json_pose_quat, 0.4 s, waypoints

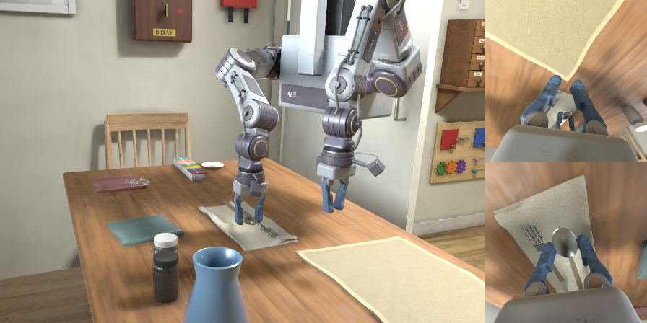R 353 66 50, 0 0 -100, 96 -27 0, 34. L 297 276 135, 0 0 -100, 100 0 0, 16. Base. Camera 1043 880 463, -61 -75 -25, -78 63 3
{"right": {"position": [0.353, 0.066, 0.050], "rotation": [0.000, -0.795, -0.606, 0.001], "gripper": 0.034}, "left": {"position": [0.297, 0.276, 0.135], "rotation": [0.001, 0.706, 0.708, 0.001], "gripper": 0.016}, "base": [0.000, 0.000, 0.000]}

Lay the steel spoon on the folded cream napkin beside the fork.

{"right": {"position": [0.352, 0.070, 0.048], "rotation": [0.001, -0.796, -0.606, -0.001], "gripper": 0.025}, "left": {"position": [0.298, 0.275, 0.135]}}
